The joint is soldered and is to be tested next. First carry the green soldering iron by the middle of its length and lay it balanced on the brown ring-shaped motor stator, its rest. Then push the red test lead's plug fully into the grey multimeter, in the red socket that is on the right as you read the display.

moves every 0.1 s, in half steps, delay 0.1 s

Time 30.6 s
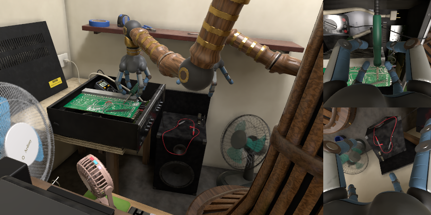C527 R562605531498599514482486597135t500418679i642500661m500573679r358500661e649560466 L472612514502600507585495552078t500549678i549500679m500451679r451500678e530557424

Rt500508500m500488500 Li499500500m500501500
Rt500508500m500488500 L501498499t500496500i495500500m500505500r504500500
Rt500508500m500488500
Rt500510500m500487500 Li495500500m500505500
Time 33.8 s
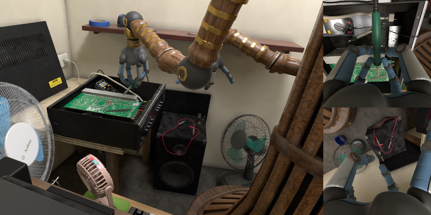C527 R562605531498599514482486597025t500477679i646500657m500522679r354500657e649560466 L472599517500600508588496547032t500526678i524497677m503474678r473503678e527555428

L500488545506532506500
L500496548506534509500i483510491r519490490
L500496548507534510500
L498498547508534509500
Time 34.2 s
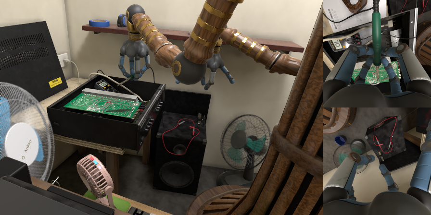C527 R562605531498599514482486597025t500477679i646500657m500522679r354500657e649560466 L471597527497599512597500524032t500526678i524498677m503474678r473503678e524554432

L497496545507534507500i483511491m490520489r519489490
L500498545507534507500
L498498547508534509500
L498498547508534509500i483512491r519488490e477488514
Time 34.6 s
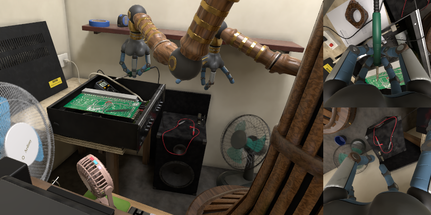C527 R562605531498599514482486597025t500477679i646500657m500522679r354500657e649560466 L470597539495598518600506495032t500526678i524498677m503474678r473503678e521552436

L500496545507534507500
L497496545507534507500
L498498547510534507500i483513490m488520489r519487489
L498496547510534507500
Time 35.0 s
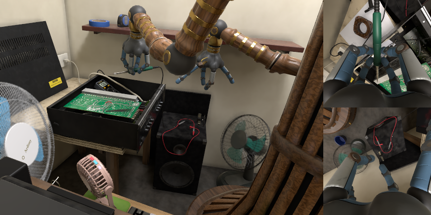C527 R562605531498599514482486597025t500477679i646500657m500522679r354500657e649560465 L469597548495597523596512473032t500526678i524498677m503474678r473502678e516549440

L500496545507534507500
L498498547507534507500
L498508549507532507500
L498520555508532509500
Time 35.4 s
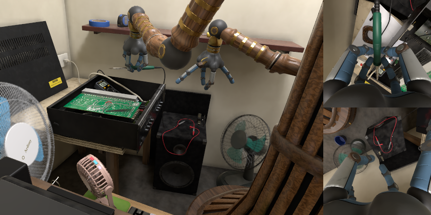C527 R562605531498599514482486597025t500477679i646500657m500522679r354500657e649560465 L468598559496596529585519450032t500526678i524499677m503474678r473502678e512545445

L500546554507526507500
L498570549504518504500t501487493i483513491m487520489r519486490
L500584540
L501586533503502500500
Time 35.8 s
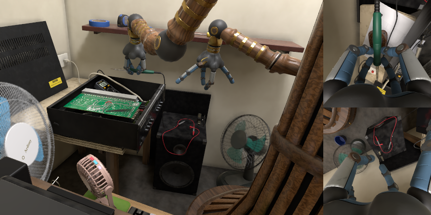C527 R562605531498599514482486597025t500477679i646500657m500522679r354500657e649560465 L468610571498595533574523437032t500526678i524498677m503474678r473502678e509540453

L501572524t501487493m486520489
L500552514
L501528507
hold
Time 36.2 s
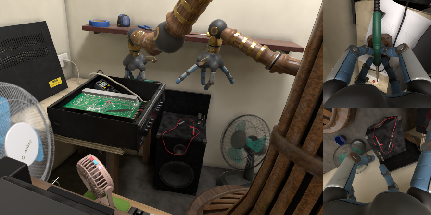C527 R562605531498599514482486597025t500477679i646500657m500522679r354500657e649560465 L467625576499594533573524436032t500526678i524498677m503474678r473502678e509536459

L503498497
hold
hold
hold
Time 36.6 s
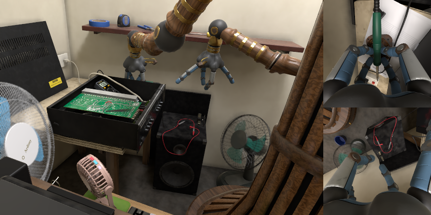C527 R562605531498599514482486597025t500477679i646500657m500522679r354500657e649560465 L468625576498594534574524437032t500526678i524498677m503474678r473502678e509536458

L501500499
L501502501
L501504501
L501504501
L503506500
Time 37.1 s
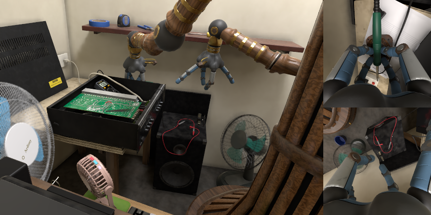C527 R562605531498599514482486597025t500477679i646500657m500522679r354500657e649560465 L467626577498594534574524437032t500526678i524498677m503474678r473502678e509535460

L503506500
L501504501
L501502501
L501504501
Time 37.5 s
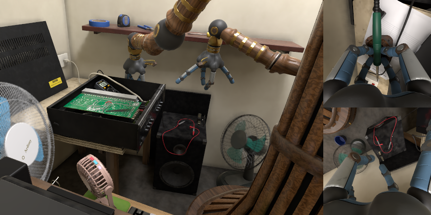C527 R562605531498599514482486597025t500477679i646500657m500522679r354500657e649560465 L467628577498594534574524437032t500526678i524498677m503474678r473502678e508535461

L501506501
L503498497
Lt501487493i483513490
hold
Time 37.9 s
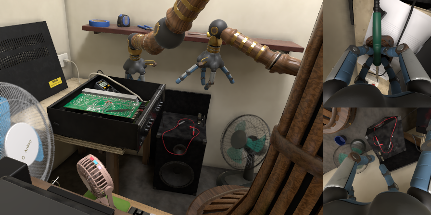C527 R562606531498599514482486597025t500477679i646500657m500522679r354500657e649560465 L468629578498594534574524437032t500526677i524498677m503474678r473502678e509534461

Lt501487493
Lt501487493
Lt501487493
L501496499t501490495i487504494m494516492r515495493
Lt500497499i495503498m496505498r505496498
L501494499503502500500t500501500i501500500m500499500r499500500
